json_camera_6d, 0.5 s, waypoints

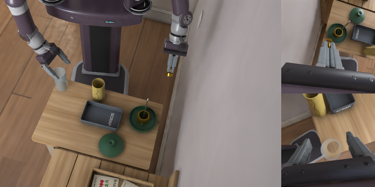R -362 -111 1377, 44 64 64, -41 77 -49, 86. L 127 -105 1275, -15 87 47, -99 -17 -2, 5. Base. Camera 1338, 11 -49 -86
{"right": {"position": [-0.362, -0.111, 1.377], "rotation": [0.802, 0.048, -0.596, -0.409, 0.771, -0.488], "gripper": 0.086}, "left": {"position": [0.127, -0.105, 1.275], "rotation": [-0.062, 0.470, -0.880, -0.986, -0.165, -0.019], "gripper": 0.005}, "base": [0.000, 0.000, 0.000]}

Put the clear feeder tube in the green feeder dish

{"right": {"position": [-0.400, -0.127, 1.382], "rotation": [0.801, 0.048, -0.597, -0.409, 0.771, -0.488], "gripper": 0.086}, "left": {"position": [0.127, -0.105, 1.275], "rotation": [-0.062, 0.470, -0.881, -0.986, -0.166, -0.019], "gripper": 0.000}, "base": [0.000, 0.000, 0.000]}
